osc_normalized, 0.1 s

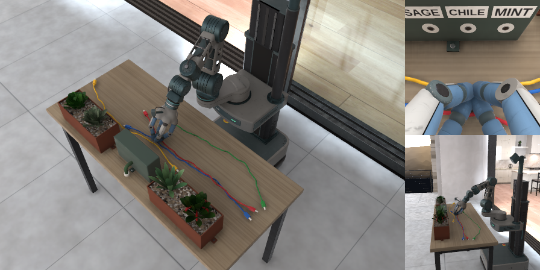R 572 -4 40, 59 1 -81, -56 -71 -42, 0, tips 0 -8 159, 11 0 159, 0 9 159, -11 0 159. Camera 1175 915 1415, -43 -45 -78, -72 70 -1

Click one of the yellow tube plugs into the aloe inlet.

[0.001, 0.010, 0.039, 0.000, 0.000, 0.000, 0.95, 0.000, -0.075, 0.013, 0.075, 0.000, 0.019, 0.000, 0.081, 0.019, -0.075, 0.000, 0.019]
